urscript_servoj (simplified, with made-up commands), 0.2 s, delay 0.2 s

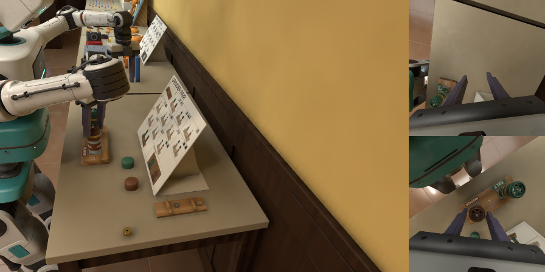R joints 109 19 -99 120 -71 73 -42, 284 -5 119, -10 9 -99, 65 76 0, 57. L joints 110 62 -95 108 -77 99 -20, 420 300 183, 0 0 -100, 92 38 0, 58. Torso joints 362. Base. Camera 320 -1003 693, 31 80 -51, 95 -30 11
right: servoj([1.8972, 0.3303, -1.7347, 2.0980, -1.2326, 1.2683, -0.7335])
right: rq_move(141)
left: servoj([1.9183, 1.0774, -1.6598, 1.8934, -1.3441, 1.7230, -0.3503])
left: rq_move(139)
set_torso([0.362])
set_base([0.000, 0.000, 0.0000])

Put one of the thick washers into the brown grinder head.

right: servoj([1.9507, 0.3562, -1.6809, 2.0822, -1.1506, 1.3200, -0.7427])
left: servoj([1.9172, 1.0780, -1.6605, 1.8947, -1.3452, 1.7215, -0.3498])
set_base([0.000, 0.000, 0.0001])
